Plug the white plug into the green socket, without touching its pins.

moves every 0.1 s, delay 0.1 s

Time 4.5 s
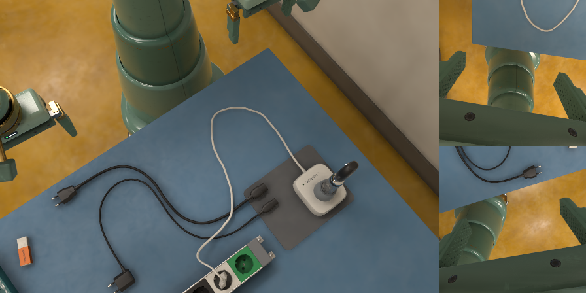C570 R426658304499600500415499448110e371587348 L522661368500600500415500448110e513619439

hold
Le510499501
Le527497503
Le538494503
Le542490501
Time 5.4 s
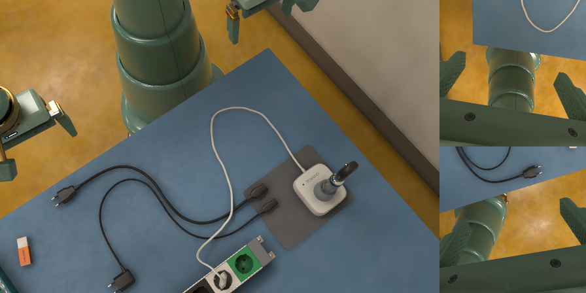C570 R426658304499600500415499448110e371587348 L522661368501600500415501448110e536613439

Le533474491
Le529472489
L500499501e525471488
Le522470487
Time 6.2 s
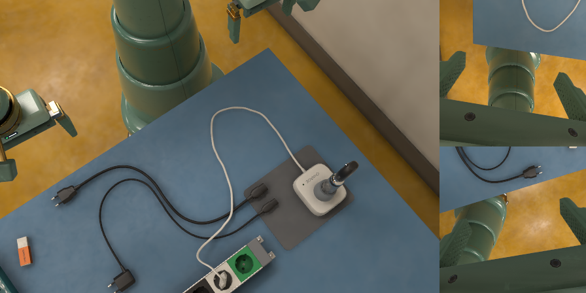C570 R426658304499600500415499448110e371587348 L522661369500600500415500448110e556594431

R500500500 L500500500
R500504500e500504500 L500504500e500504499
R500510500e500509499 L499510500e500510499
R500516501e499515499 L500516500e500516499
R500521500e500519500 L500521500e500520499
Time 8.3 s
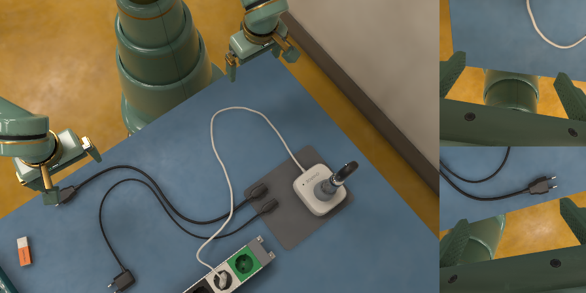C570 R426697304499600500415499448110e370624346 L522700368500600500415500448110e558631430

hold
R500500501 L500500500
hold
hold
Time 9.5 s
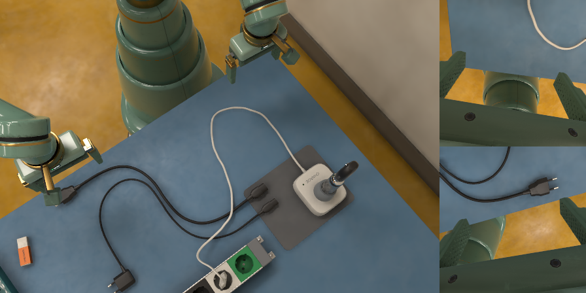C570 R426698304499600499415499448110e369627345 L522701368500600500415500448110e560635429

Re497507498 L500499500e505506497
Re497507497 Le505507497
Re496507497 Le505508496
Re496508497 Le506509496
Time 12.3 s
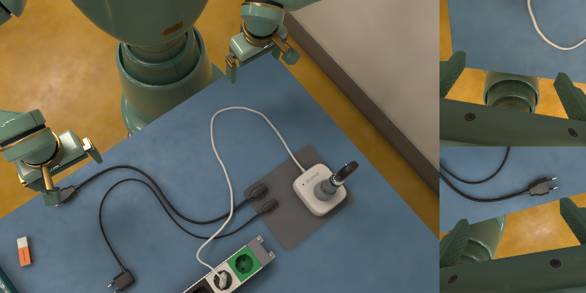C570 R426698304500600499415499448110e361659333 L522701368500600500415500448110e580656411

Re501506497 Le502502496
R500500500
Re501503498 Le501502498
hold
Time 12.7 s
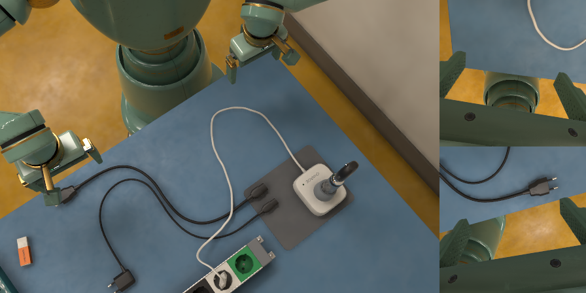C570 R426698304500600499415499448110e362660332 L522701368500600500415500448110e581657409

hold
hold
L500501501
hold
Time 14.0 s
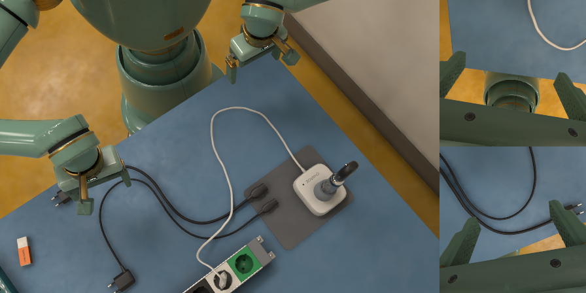C570 R448701293501598480407494465076e383669320 L522701368500600500415500448110e581657409

R549506478486511497490e547517488
R548506477486511497500e547514491
R548505477486511497491e549512495
R547505478487511497500e549512498
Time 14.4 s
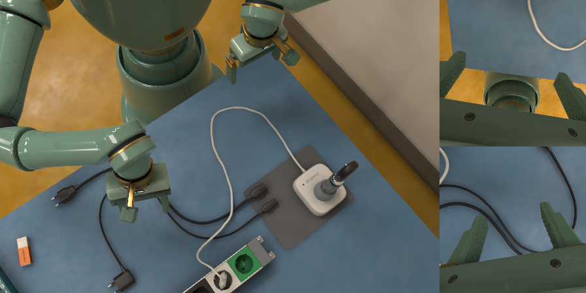C570 R467704284500593464402492481066e399674316 L522701368500600500415500448110e581657409

R548505478487511496490
R548505477486511496500
R547504478486511497493
R542504481487510497500
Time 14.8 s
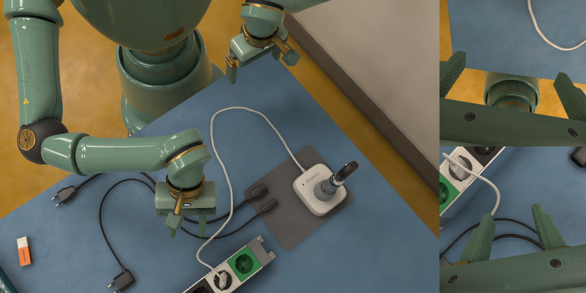C570 R488706273496585448400494499047e422678316 L523701368500600500415500448110e581657409

R537503483489508497496
R528502487491506498500
R520501491493504498500
R511500495496502499500
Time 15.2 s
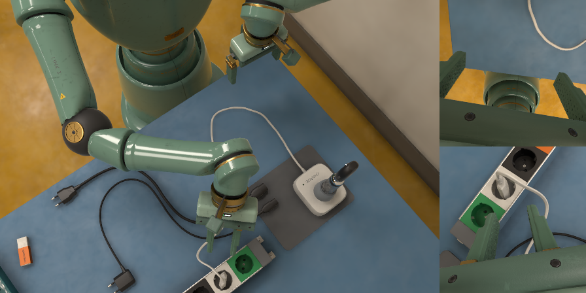C570 R504708266490577437401498514036e441677320 L523701368500600500415500448110e581657409

hold
hold
hold
hold
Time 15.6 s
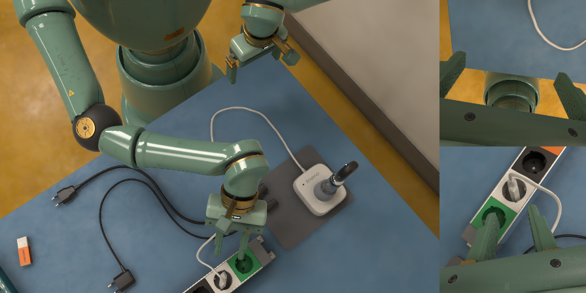C570 R507708264489575434401499516036e444676321 L522701368500600500415500448110e581657409

R499503495
R497507488500500499497
R495509484
R495510482499500500500
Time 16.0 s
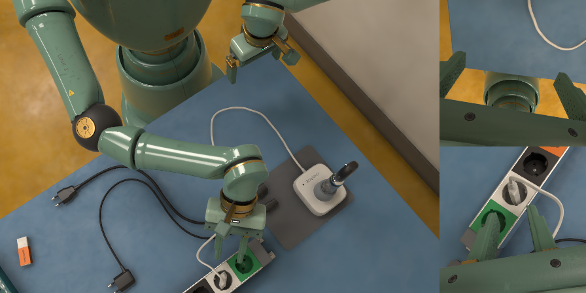C570 R506710262489575435401499516033e444676321 L523701368500600500415500448110e581657409

R495510482
R496509483499500499500
R496506487
R497504492500500499497
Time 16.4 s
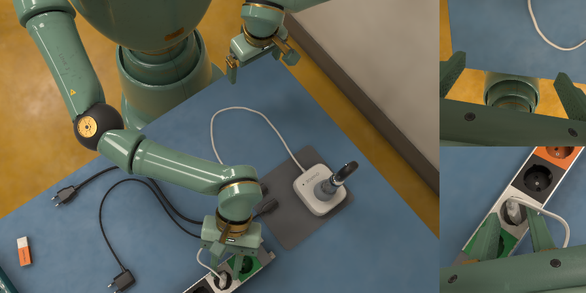C570 R504715254489574434401500516033e445676322 L523701368500600500415500448110e581657409

R499501496
hold
R500499501
R500500501499500500470
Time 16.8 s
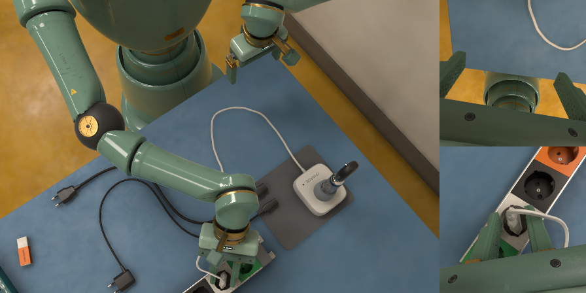C570 R503716251490575434401501516030e445675322 L523701368500600500415500448110e581657409

hold
hold
hold
R499499500
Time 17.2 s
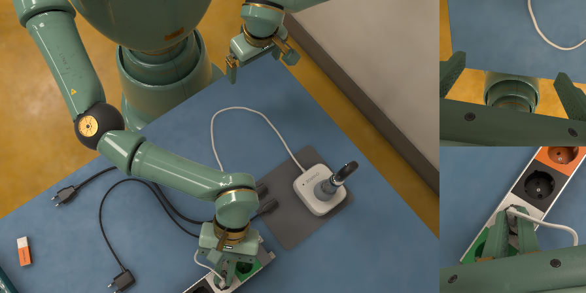C570 R504716251490574434401501516012e445675322 L522701368500600500415500448110e581657409

R499495500
R500490500
R500480500500500500500 L499499501
R500470501e499485496
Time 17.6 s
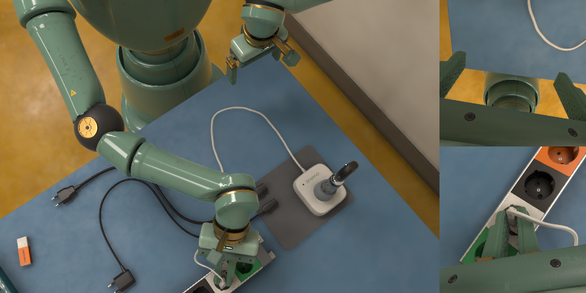C570 R504715251489575435401500516012e445674321 L523701368500600500415500448110e581657409

R502469503
R505478505
R513487510
R519493515
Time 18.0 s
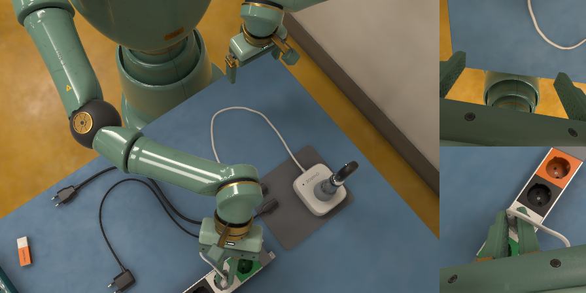C570 R505704252490574434401501516012e445670321 L522701368500600500415500448110e581657409

R522500517
R520506515
R512512509
R505514504
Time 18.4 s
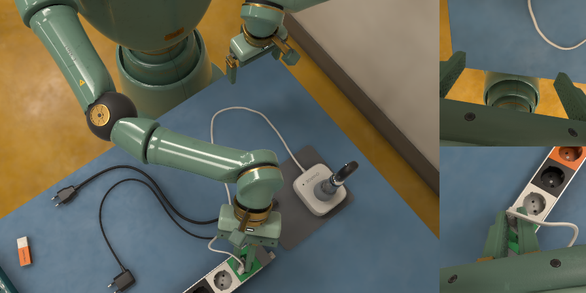C570 R513704259489574434401500516012e453669325 L522701368500600500415500448110e581657409

R501508502
hold
hold
hold
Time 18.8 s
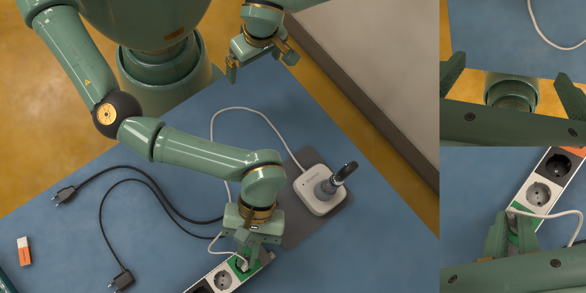C570 R515708260490574434401501516012e455671326 L522701368500600500415500448110e581657409

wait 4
R499500500
R499502500
R499504500
R500505501
R500505501
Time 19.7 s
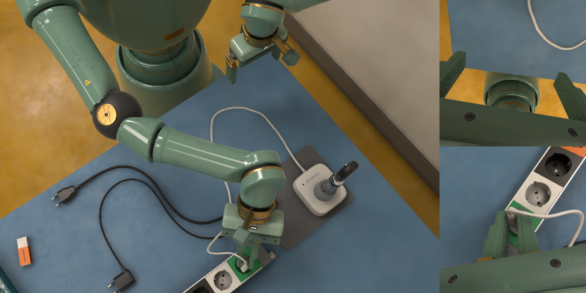C570 R515709259490574434401501516012e454671326 L522701368500600500415500448110e581657409

R500504501
R499504500
R499505500
R500505501
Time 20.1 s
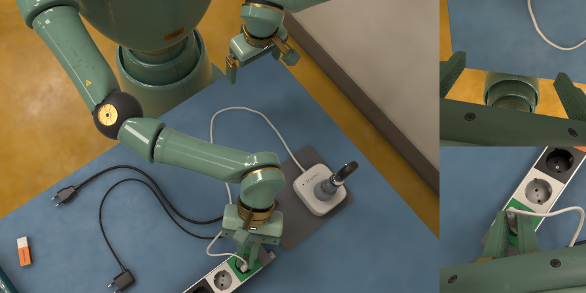C570 R515712259490574434401501516012e454672326 L522701368500600500415500448110e581657409

R500505501
R499505500
R499506500
R499507500
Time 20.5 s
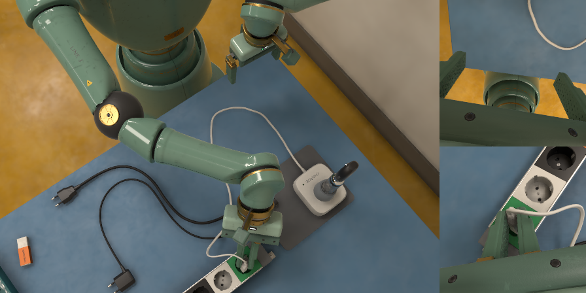C570 R515713260490574433401501516012e455673326 L522701368500600500415500448110e581657409

R499509500
R499508500
R499508501
R499510501
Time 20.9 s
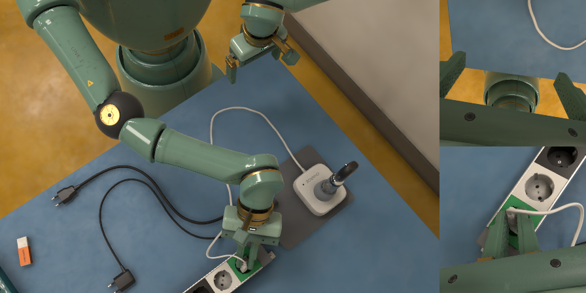C570 R515715259490574433401501516012e455674327 L522701369500600500415500448110e581657409

R499512500
R499514500
R499515500
R499515500
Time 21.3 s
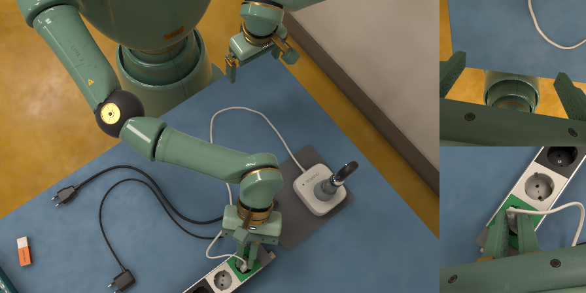C570 R515716260490573432401501516012e455674327 L522701369500600500415500448110e581657409

R499515500
R499517500
R500502498500500500500
R500502499502500500500
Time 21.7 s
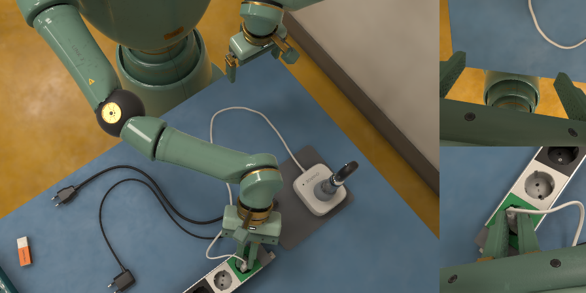C570 R515716260490572432401501516012e455675327 L522701369500600500415500448110e581658409

hold
hold
hold
hold
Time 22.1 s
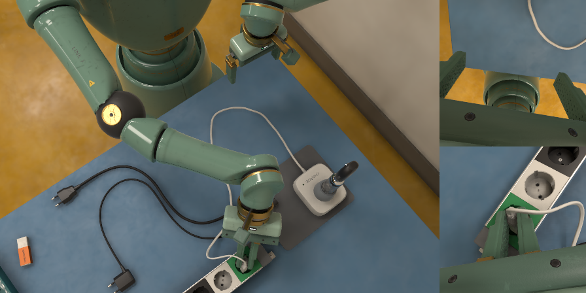C570 R515716260489573433401500516012e455675327 L522701369500600500415500448110e581657409

R499501500502500499500
R498499500
R499498500501500500500
R499497500
hold
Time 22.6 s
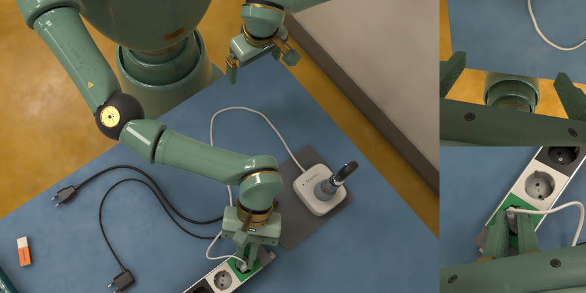C570 R515716259490574434401500516012e455675327 L523701368500600500415500448110e581657409

hold
R499499501
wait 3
R499499501500500500500
hold
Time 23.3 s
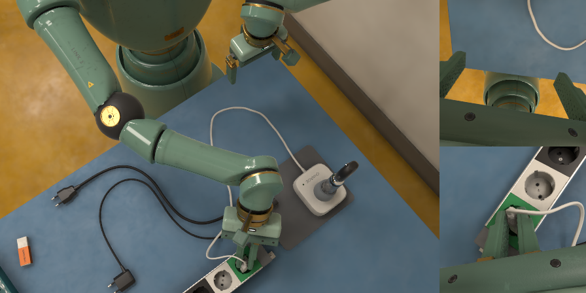C570 R515716259490574434401501516012e455675327 L522701368500600500415500448110e581657409

hold
hold
R499499501500500500519
hold
hold
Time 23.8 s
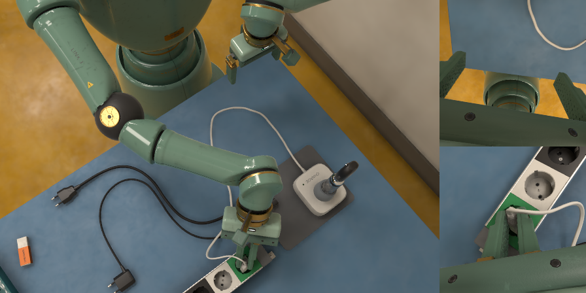C570 R515716259490574434401501515017e454675327 L522701368500600500415500448110e581657409

hold
R501499502
R501494507500501501500
R502488515
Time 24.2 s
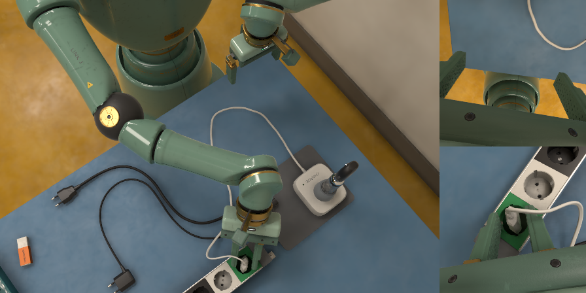C570 R515716260490574434401501516031e454675327 L522701368500600500415500448110e581657409

R504483525500500500503
R503478530
R500467527
R497459522
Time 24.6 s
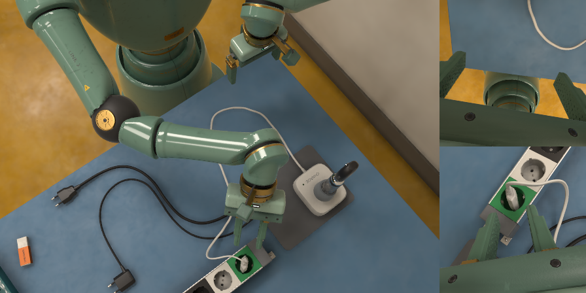C570 R516707271490574434401501515034e453676326 L522701368500600500415500448110e581657409

R496463516e500492498
R497474511e501492498
R498487505
hold
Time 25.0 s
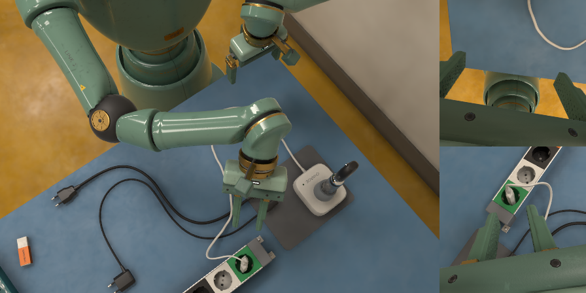C570 R515693277490574434401501516034e452674325 L522701368500600500415500448110e581657409

hold
hold
hold
hold
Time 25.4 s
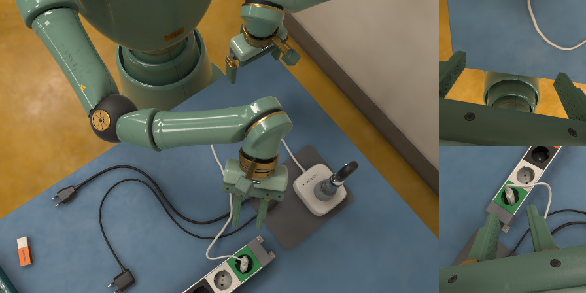C570 R515693277490574434401500516034e452674325 L522701368500600500415500448110e581657409

hold
hold
hold
hold
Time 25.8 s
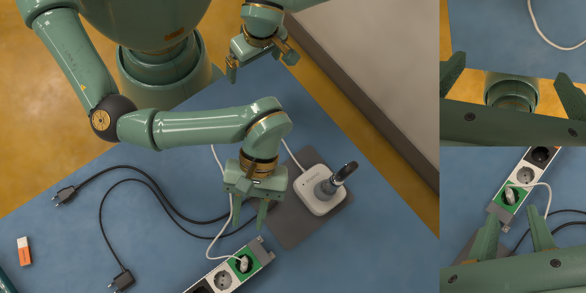C570 R515693277490574434401500516034e453674325 L522701368500600500415500448110e581657409

done
